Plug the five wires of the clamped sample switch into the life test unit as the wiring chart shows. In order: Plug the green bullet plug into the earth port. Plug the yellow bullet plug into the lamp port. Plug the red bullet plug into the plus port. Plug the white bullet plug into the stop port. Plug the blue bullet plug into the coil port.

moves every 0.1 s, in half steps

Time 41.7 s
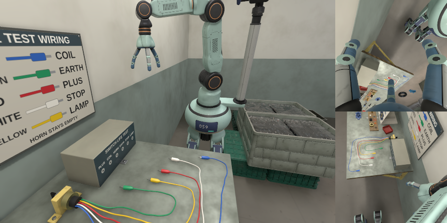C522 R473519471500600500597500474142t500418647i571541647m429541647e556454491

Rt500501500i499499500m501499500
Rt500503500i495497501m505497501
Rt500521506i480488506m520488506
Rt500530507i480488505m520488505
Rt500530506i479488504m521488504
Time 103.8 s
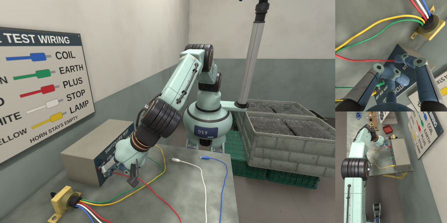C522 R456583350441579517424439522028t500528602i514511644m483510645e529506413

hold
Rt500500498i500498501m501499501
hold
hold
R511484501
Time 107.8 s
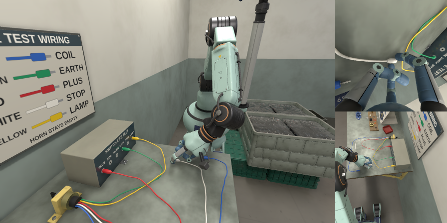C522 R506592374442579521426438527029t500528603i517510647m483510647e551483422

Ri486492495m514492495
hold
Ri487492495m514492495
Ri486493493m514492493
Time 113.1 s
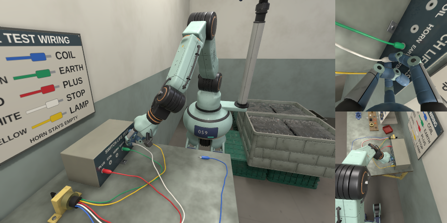C522 R461582390437575518428434521017t500528602i510496642m490496642e534477433

hold
R499500502
R507500499
hold
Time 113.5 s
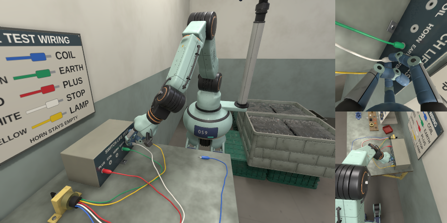C522 R461582390436575518428434521017t500528602i510497643m490497643e534477433

hold
hold
Rt500500498i508505499m492505499
Rt500500499
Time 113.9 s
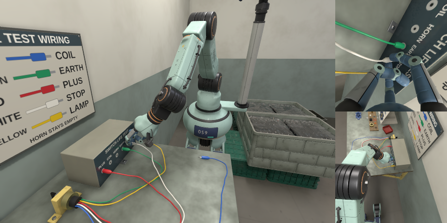C522 R461582390436575518428434521019t500528601i512499642m489500642e534477433

Ri508504499m492504499
Rt500500501i510507502m490506502
Rt500500502i503506504m496506504
Ri499506504m500505504
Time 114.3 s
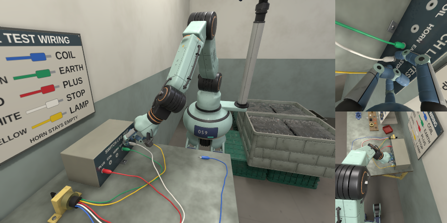C522 R461582390436575518428434521032t500529602i521506644m479507644e534477433

Ri496504503m503503503
Ri495504502m505503502
Ri493505502m506505502
Ri493507502m507506502
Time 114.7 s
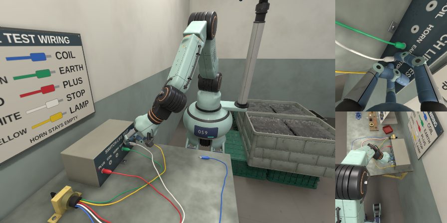C522 R462582390436575518428434521027t500529603i516507647m483508647e535477433

Ri495508501m506507501
Ri498509501m502507501
R497502501i503509500m497507500
R513502497498500495500
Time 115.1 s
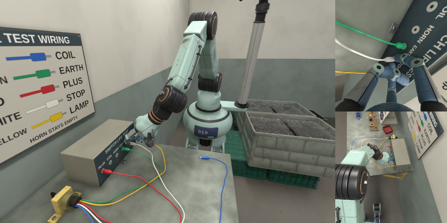C522 R462582389437575518428434521026t500528603i513512647m487512647e535477433

R529504492498500490500
R531506491498500490500i505494500m496495500
R524506492i502492500m498494500
R513504497i501494500
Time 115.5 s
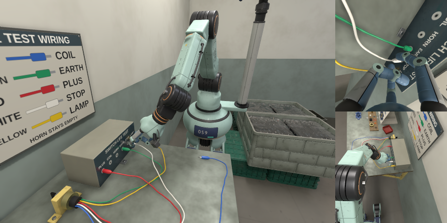C522 R468583388441579517424438522030t500529603i518510647m483510647e536476433

hold
Rm501500500
hold
Ri491496500m508496500
Ri488494498m512494498
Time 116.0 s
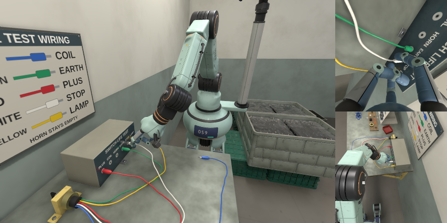C522 R468583388441579517424439522024t500529603i514508648m487508647e536476433

Ri488494497m512493497
hold
Ri491495495m508495496
Ri486494492m512494493
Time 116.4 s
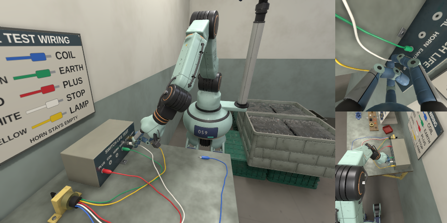C522 R468583388441579517424439522014t500528603i508503646m493503646e536476433

Rt500500499i483493489m514494490
Rt500500498i481494488m516495489
Ri480496488m518497489
Ri479498488m521498488
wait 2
